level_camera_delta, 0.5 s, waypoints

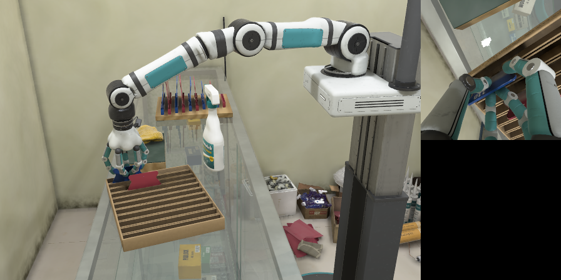R -273 624 1212, -2 100 7, 33 7 -94, 12, tips 0 -12 147, 41 -14 147, 9 12 146, -9 12 147, -41 -13 147. Base. Camera 696, -1 40 92, 100 2 0

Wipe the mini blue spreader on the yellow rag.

R500500500500500500488t500511497i486505500m489486489r511486489l514504500 B500500500
